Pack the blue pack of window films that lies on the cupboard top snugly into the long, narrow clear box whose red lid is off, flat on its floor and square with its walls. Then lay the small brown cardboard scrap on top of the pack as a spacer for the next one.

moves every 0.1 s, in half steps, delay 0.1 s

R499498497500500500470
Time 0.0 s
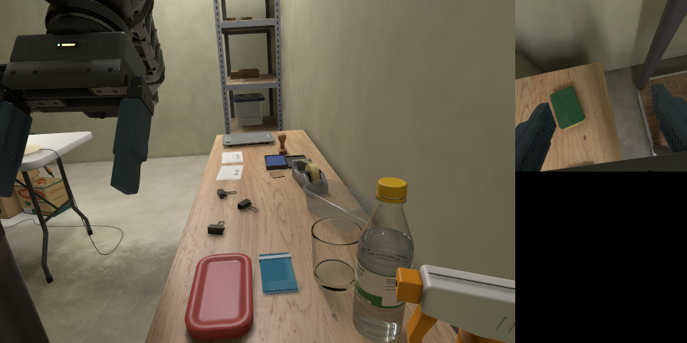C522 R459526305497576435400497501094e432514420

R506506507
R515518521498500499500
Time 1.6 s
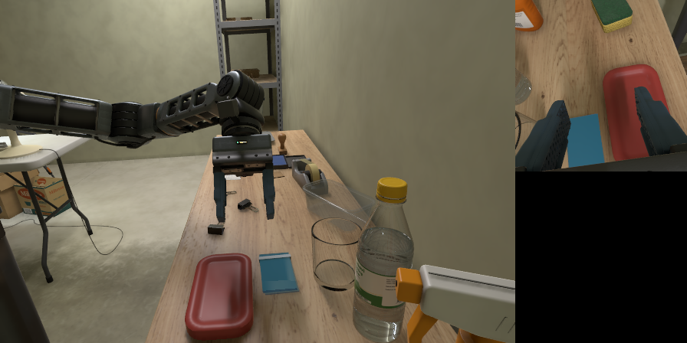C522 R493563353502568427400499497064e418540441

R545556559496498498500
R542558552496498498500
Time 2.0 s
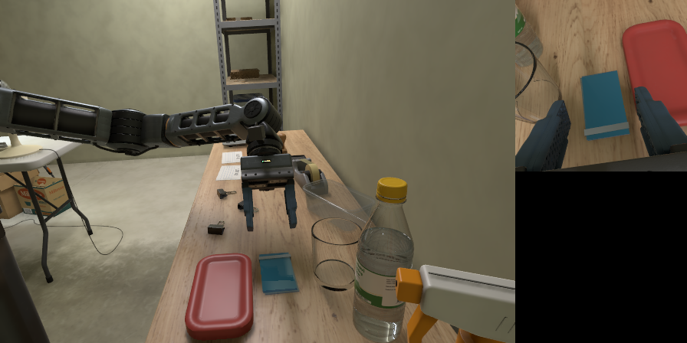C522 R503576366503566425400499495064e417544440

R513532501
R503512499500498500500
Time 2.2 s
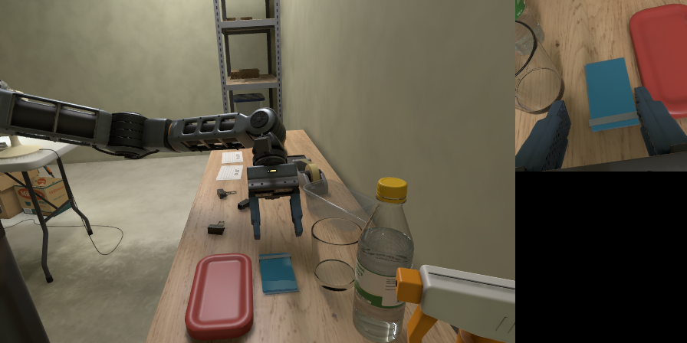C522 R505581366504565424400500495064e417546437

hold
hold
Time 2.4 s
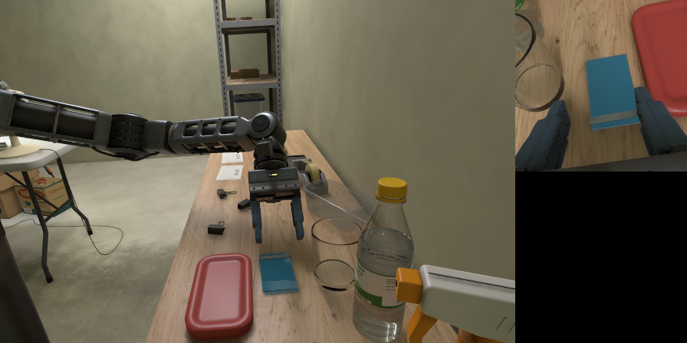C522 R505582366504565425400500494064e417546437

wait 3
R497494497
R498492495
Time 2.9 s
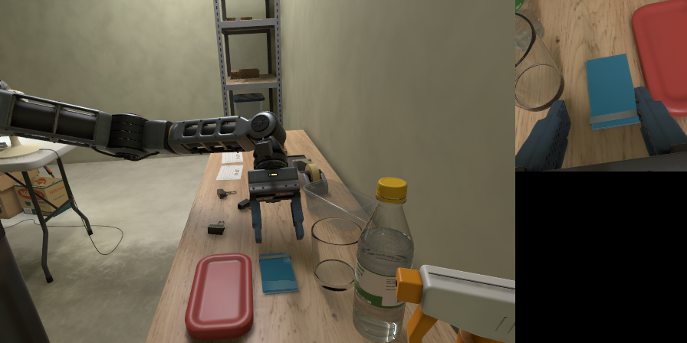C522 R505582366504565425400500494064e417546437

hold
hold
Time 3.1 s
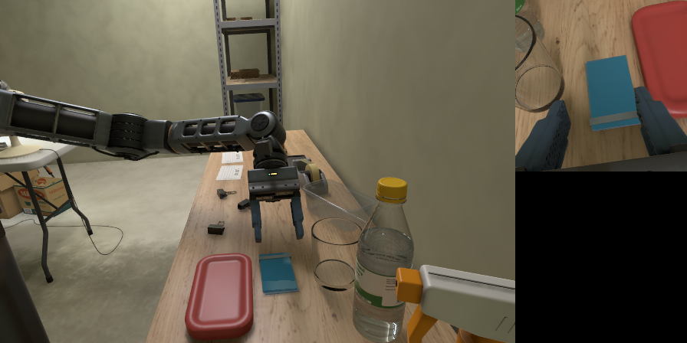C522 R505581366504566425400500494064e417546438

hold
R493508497
R487520495
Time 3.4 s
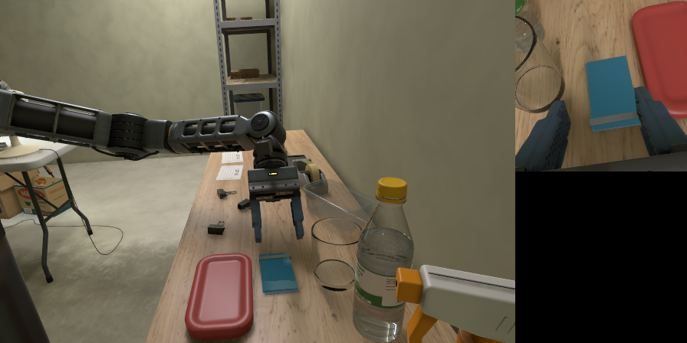C522 R505581366504565425400500494064e417547438

R489526491
R493526491500498500496
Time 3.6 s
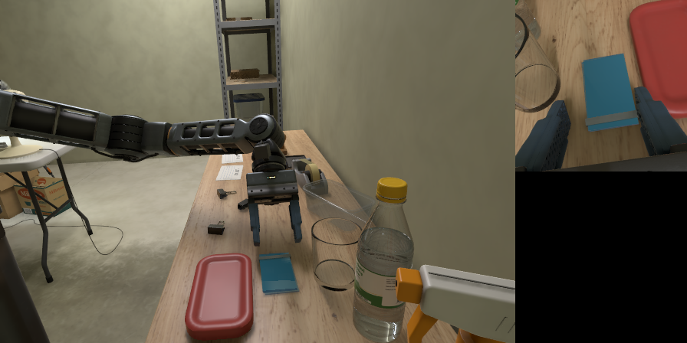C522 R504583366504565425400500494064e417548438

R497524492
R497518497
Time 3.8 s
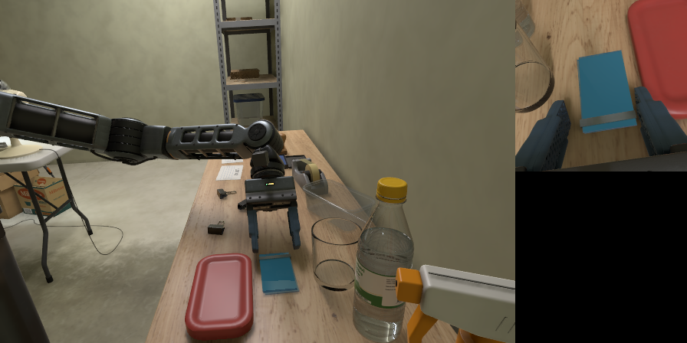C522 R503587365505565425400500494064e416550437

R499510497
R499506497500500500496
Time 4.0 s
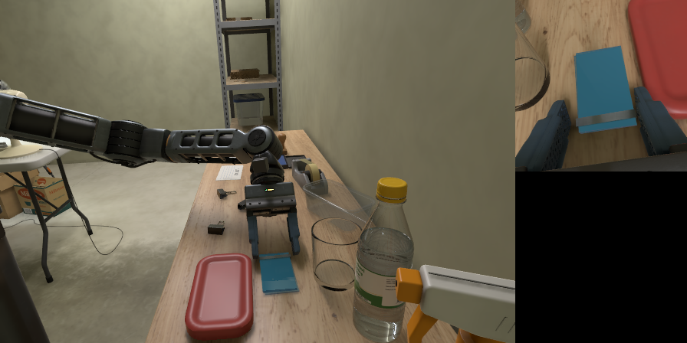C522 R503589364505565424400500494060e416551437

R499500497
hold
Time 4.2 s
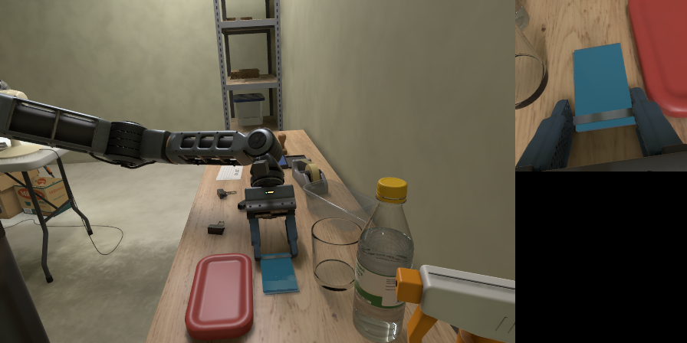C522 R503590364505565424400500494056e415551437

R498498499501500498496
hold
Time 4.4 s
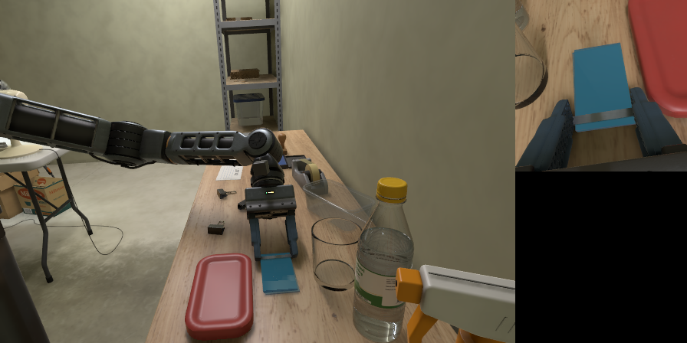C522 R503590364505565424400500494056e416551437

hold
hold
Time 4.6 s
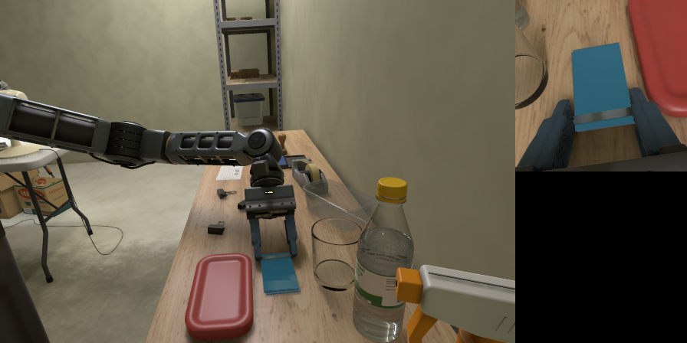C522 R503590364505565424400500494054e415551437

R499484519500500500496
R499468540503500499500
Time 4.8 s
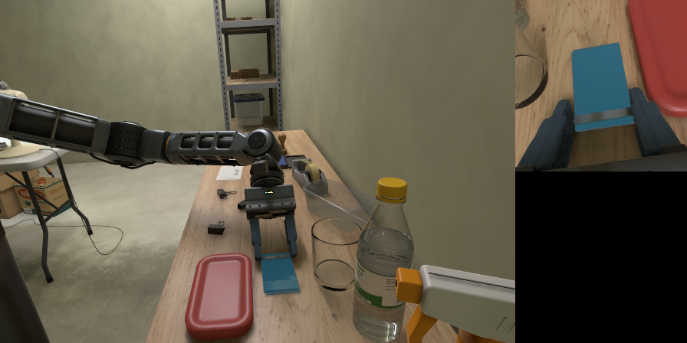C522 R503590365505565424400500494054e415551437

R504450560508496497500
R509444567516492498500
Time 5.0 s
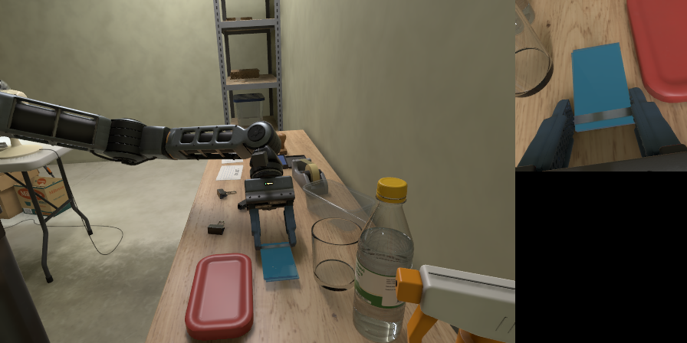C522 R503586370506566425400501493054e415550439

R517442563526490495500
R522444552533488494500e507442525
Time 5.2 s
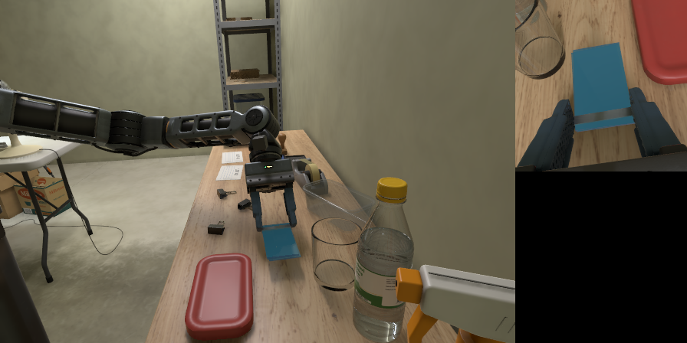C522 R505580378509571430401502490054e414545444

R527446546535484495500
R532448543534482497500
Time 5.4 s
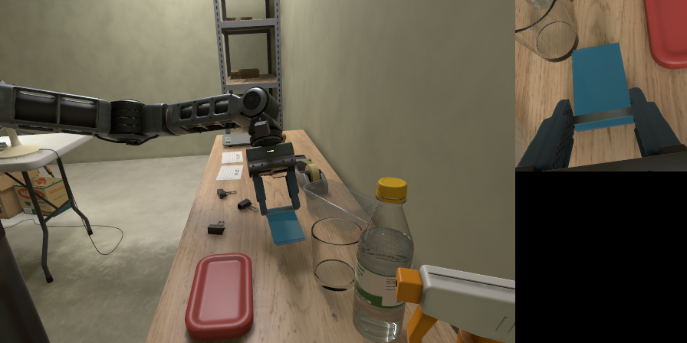C522 R508575383514579441401506485054e415539447

R537448537534484497500
R541450532534484497500
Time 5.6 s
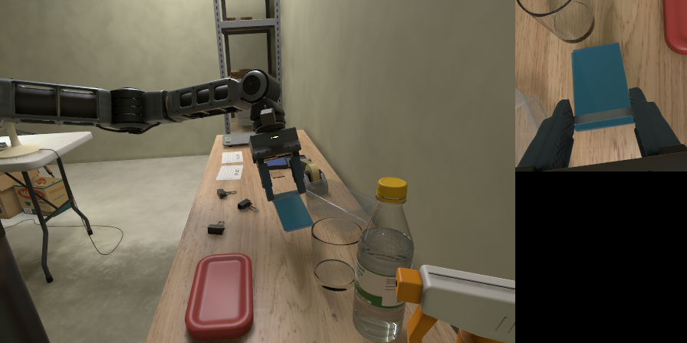C522 R513569389519587455403511479054e418528447

R544450529534482497500
R547454528533482498500
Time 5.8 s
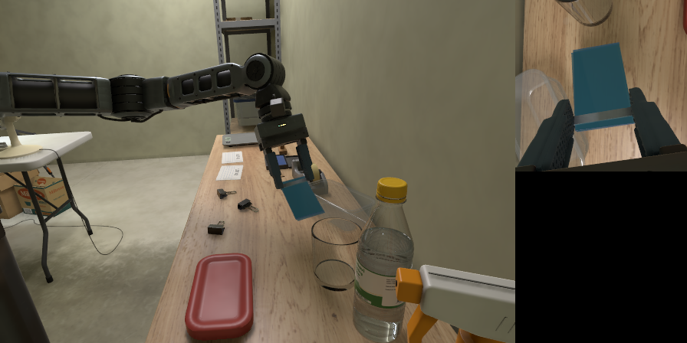C522 R517565392522591464404513476054e420524445

R551458528532480500500
R554462526532480500500
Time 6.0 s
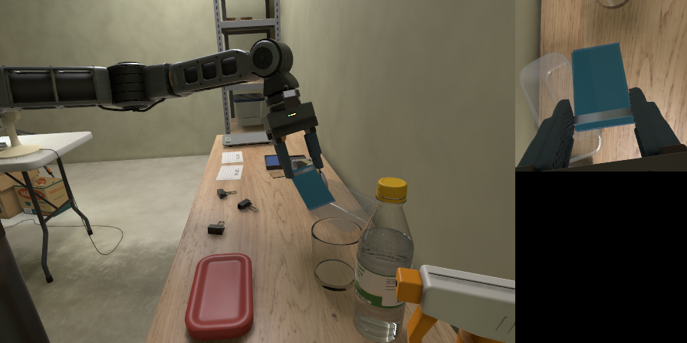C522 R522561395524594477406517471054e424516441

R553470524532482500500
R550478525530482500500
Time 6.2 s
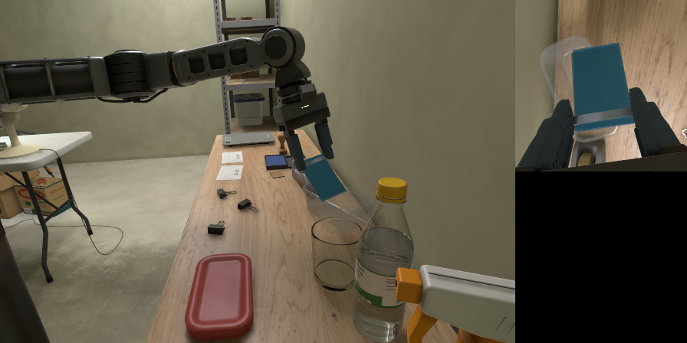C522 R530557399525597494408521466054e430507428

R540488523524484499500
R527496520519488501500
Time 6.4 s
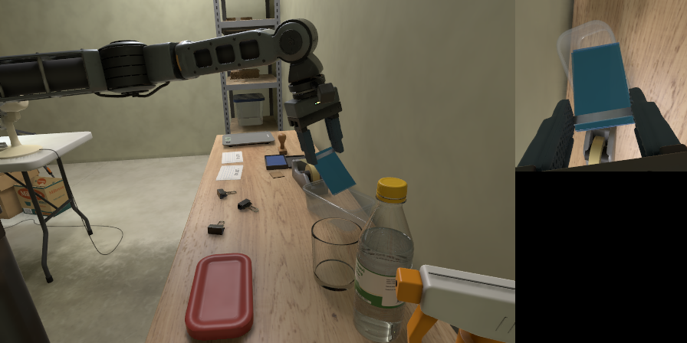C522 R534556401525597502410524463054e431506423

R513500512
hold
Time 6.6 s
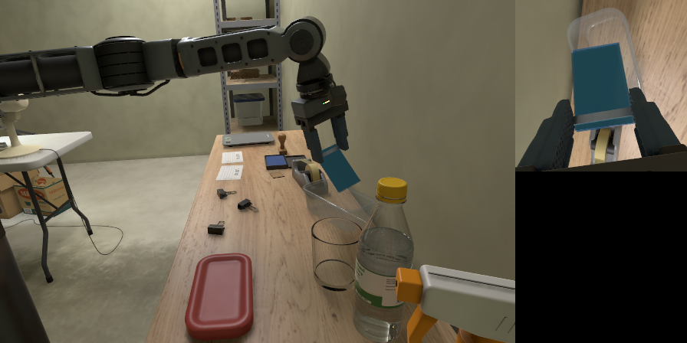C522 R536556403524597509412525461054e433504415

hold
hold
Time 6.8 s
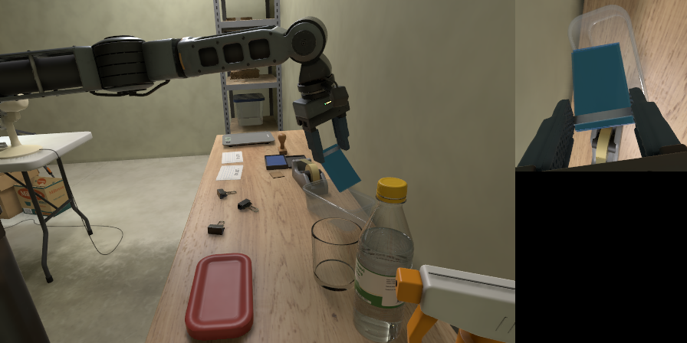C522 R536556404524597509412526461054e434504413

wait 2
R498498499
hold
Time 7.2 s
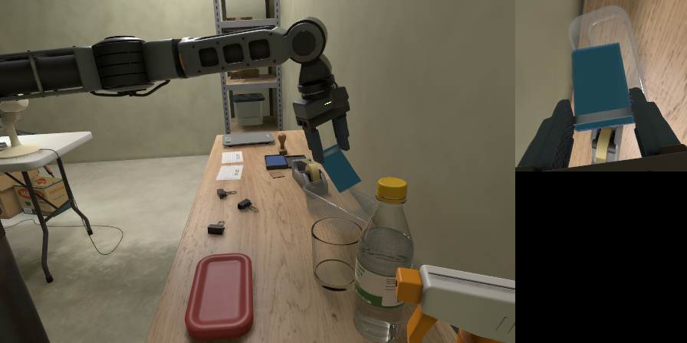C522 R536556403524597509412526461054e434504413

hold
R497496497
hold
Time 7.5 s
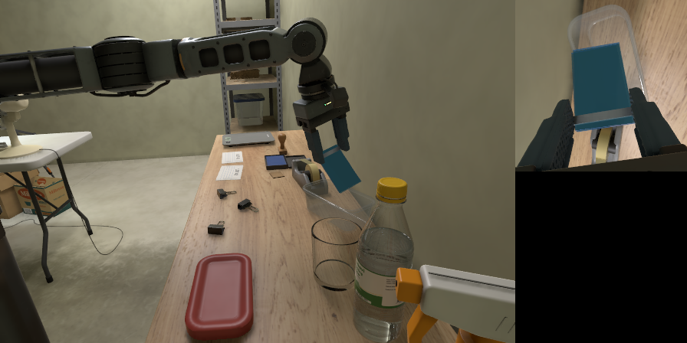C522 R536556404524597509412526461054e434504413

R499500497
R499520497
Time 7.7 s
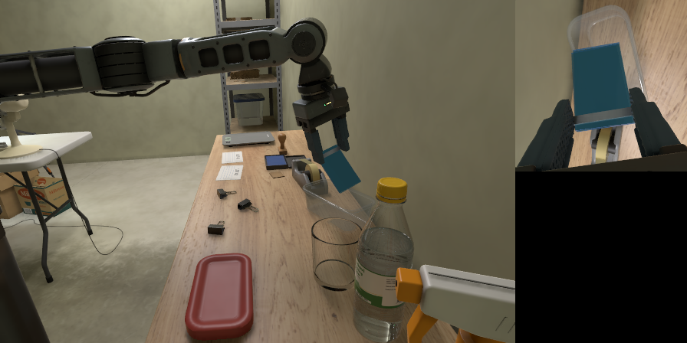C522 R536557404524597509412526461054e434504413

R500542496
R501554498
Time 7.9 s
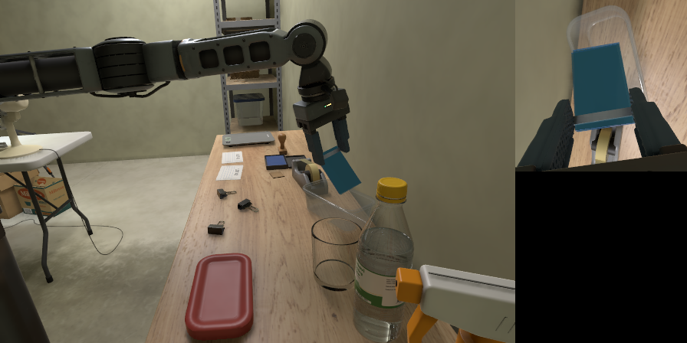C522 R536560403524597509411525461054e434507413

R499552497
R498546499
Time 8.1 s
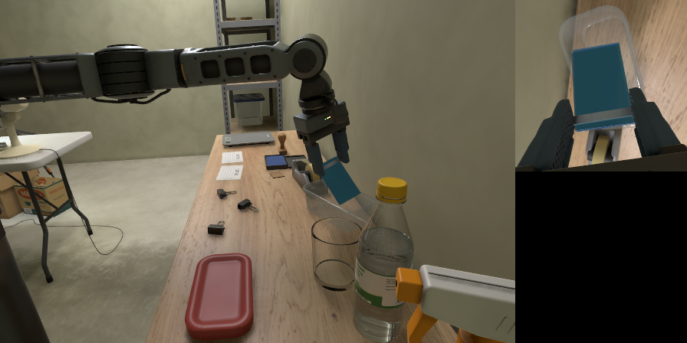C522 R537566403524597509411525461054e434510413

R498536499501498498500
R499526497
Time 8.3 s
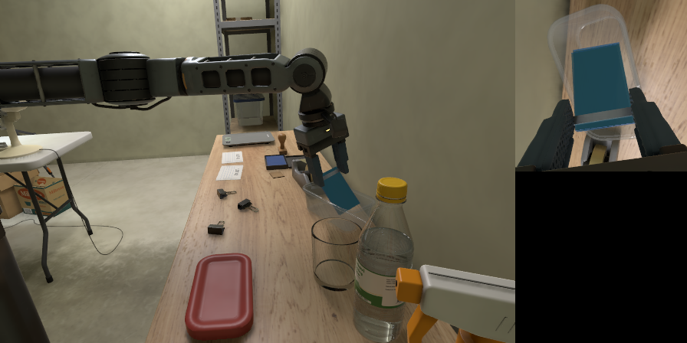C522 R537570403524597509411526461054e434511413

R499518497500500500510
R499506497500500500508
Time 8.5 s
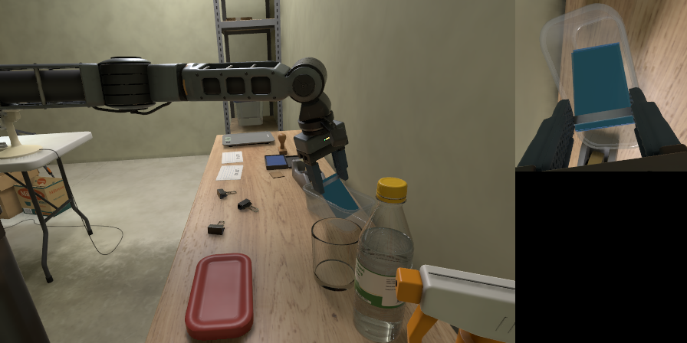C522 R537574403524597509412526460054e434513413

R499500497
hold
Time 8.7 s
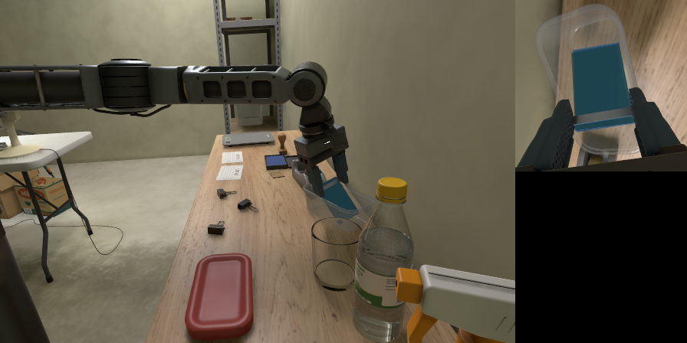C522 R537575403524597509412526461057e434514412

hold
hold
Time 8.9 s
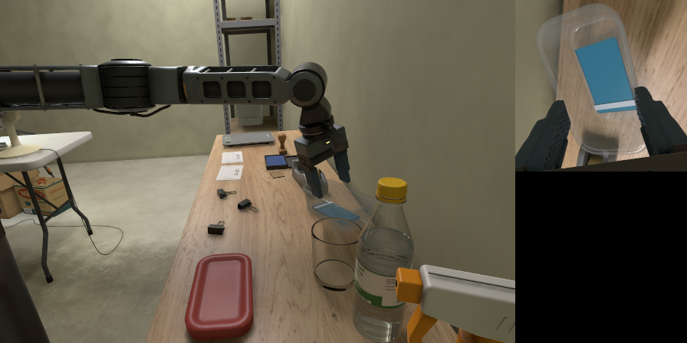C522 R537575403524597509412526460062e434514412

hold
hold
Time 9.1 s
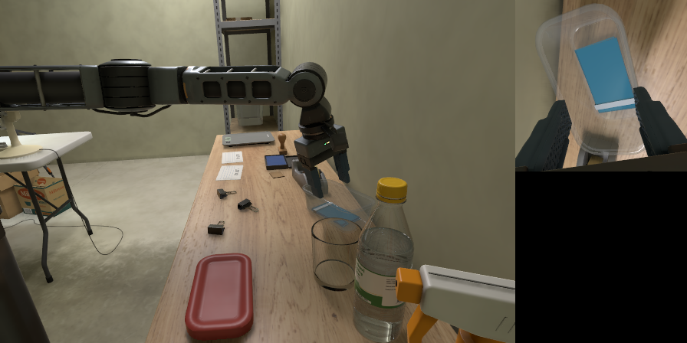C522 R537575403524597509412526460062e434514412

hold
R491478511
R486460524498496499500
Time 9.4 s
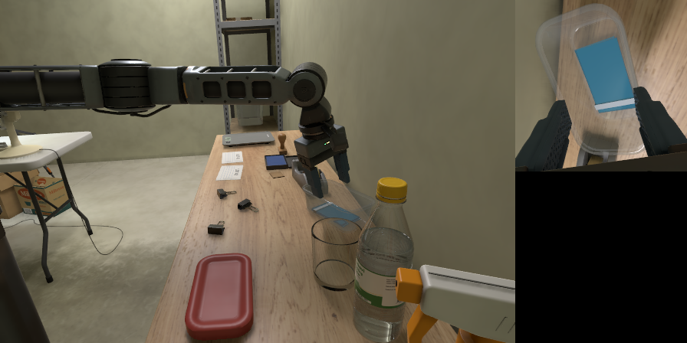C522 R537575403524597509412526460062e434514412

R478458543490486498500
R472468551484478498496
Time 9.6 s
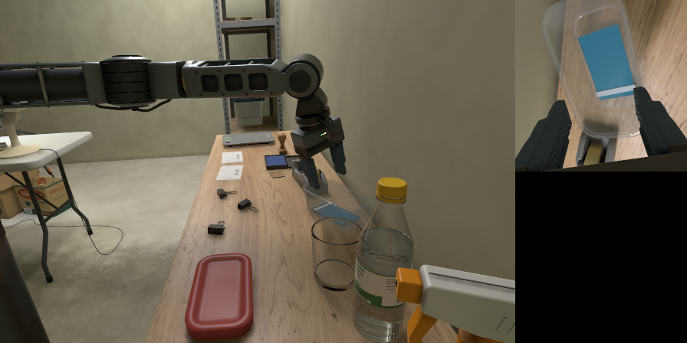C522 R535570407525597509413526458062e433512417

R469478561482474497500
R470486557481472494500
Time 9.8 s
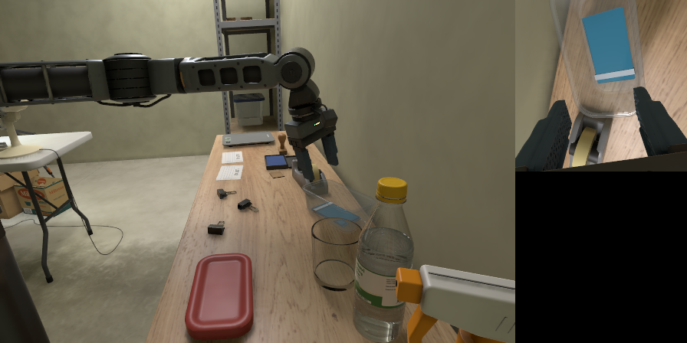C522 R532568413525597504418524448062e430511426

R472494558480470492500e460520583
R473494556480470492500e458522576
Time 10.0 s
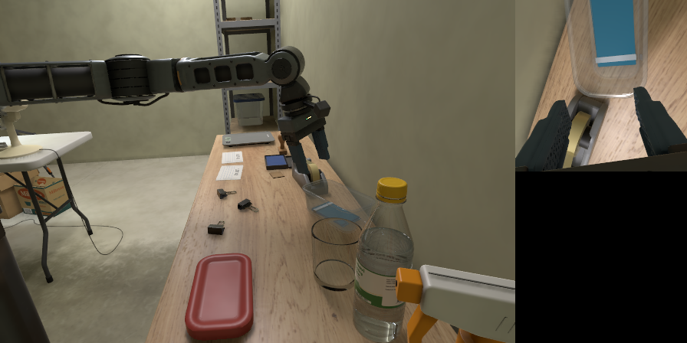C522 R529567420527596500424521438060e427512435

R473496556482470491500e456524571
R473500556483470489500
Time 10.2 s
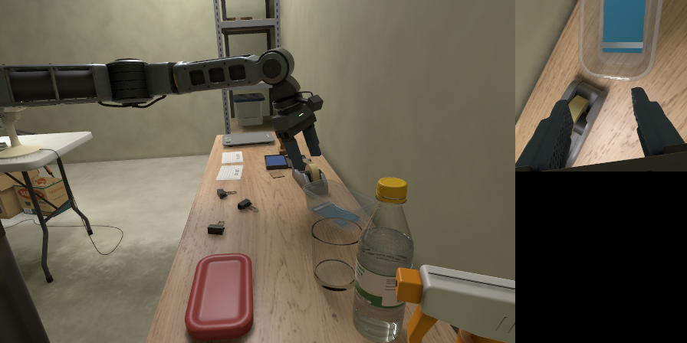C522 R527567426530595496433519428058e422514444

R473502556483470489500
R473506556484472487500
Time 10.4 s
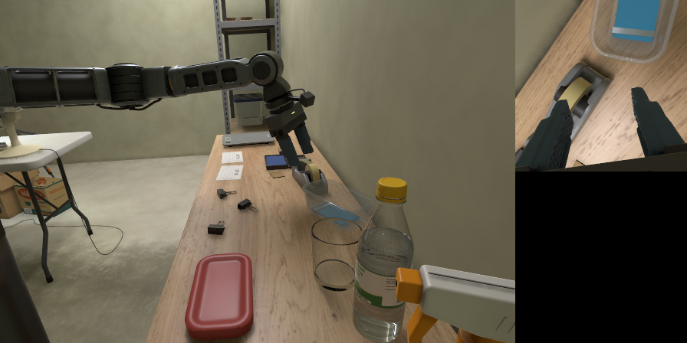C522 R524567432535594494442517420058e417517452

R475506557486472486497
R474508554486470486500
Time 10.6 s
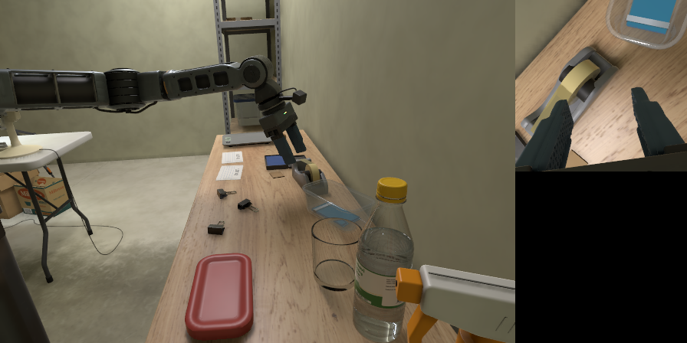C522 R520569440541591493455514412058e408521461

R476508553486470486500
R475510555487470484500
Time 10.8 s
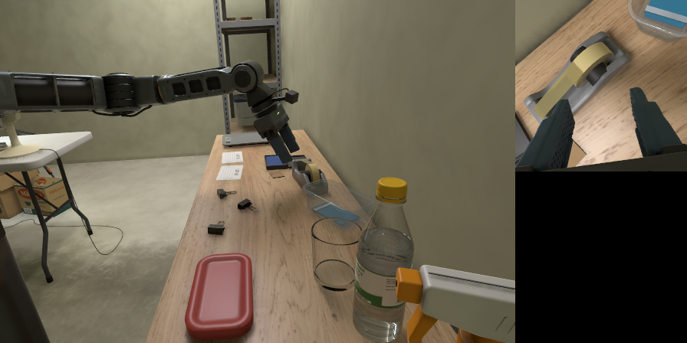C522 R518569444546589493463512408055e406523464

R478512554490470483500
R479514552492470484500
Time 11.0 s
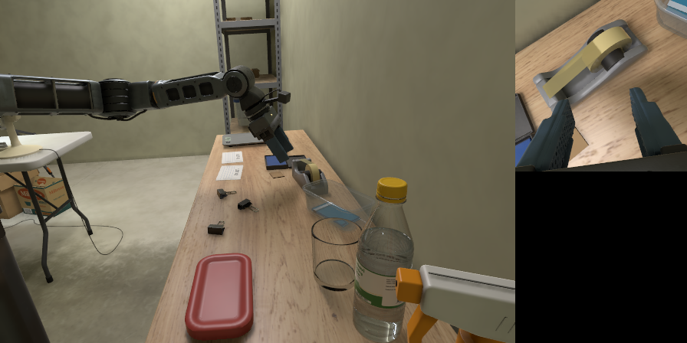C522 R516571450552585495474509404055e400527469

R479516552492470482500
R479520552492470482500
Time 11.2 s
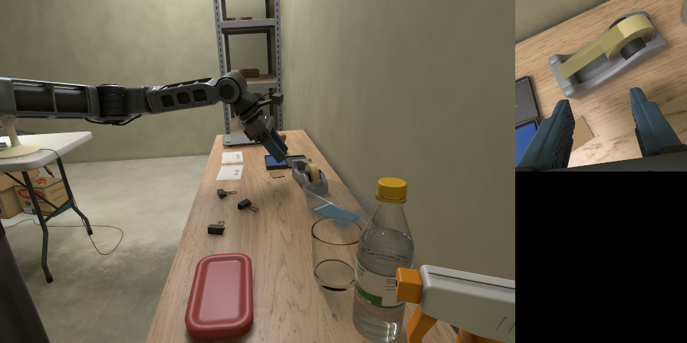C522 R514573456557582498486507401055e394530472

R482524549494470482500
R485526548495470481500
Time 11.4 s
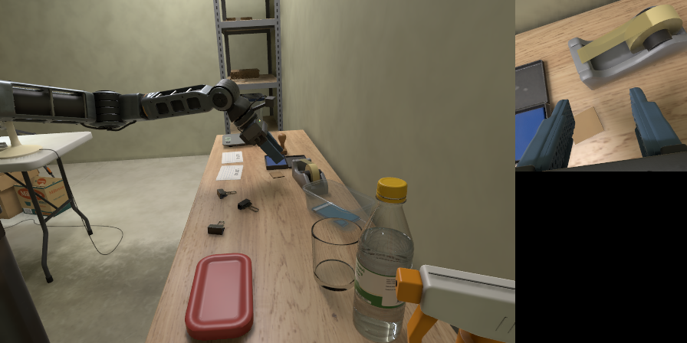C522 R512575462563578503498505400055e389535475

R490528541497472481500
R495530534498474484500
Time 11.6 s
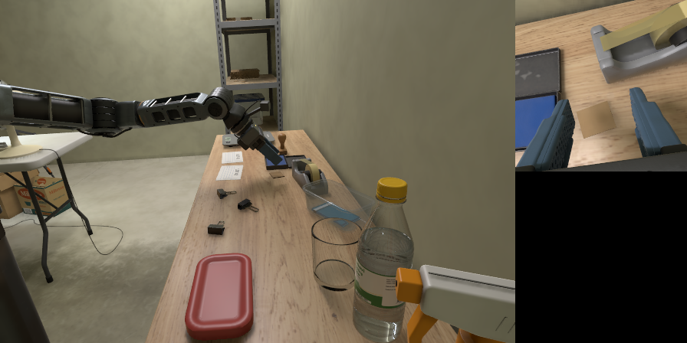C522 R511579467567573508509503400055e384540476

R500528522499478487500
R503524514498482488500
